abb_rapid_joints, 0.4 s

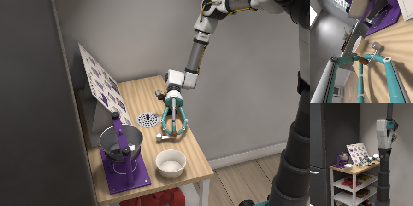R joints 43 64 -108 79 24 57 -160, 457 -236 47, 34 91 -21, -8 -20 -98, 15, tips 0 -10 198, 14 7 200, -16 7 200. Torso joints 525. Base. Camera 857 849 1109, -23 -75 -62, -95 32 -4
MoveAbsJ [42.7,63.6,-108.5,78.8,24.1,56.7,-160.0], vmax, fine, tool0;
g_MoveTo 15.4;
Set_thumb [0.0,-9.9,198.3];
Set_index [13.5,6.7,199.7];
Set_middle [-15.8,7.2,199.5];
Set_torso [525.3];
Set_base [0.0,0.0,0.0];

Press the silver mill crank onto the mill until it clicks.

MoveAbsJ [42.0,62.7,-108.1,78.0,24.6,56.8,-160.7], vmax, fine, tool0;
g_MoveTo 0.8;
Set_thumb [0.0,-3.6,196.3];
Set_index [-3.4,0.7,193.7];
Set_middle [1.2,2.2,194.5];
Set_base [0.1,0.0,0.0];
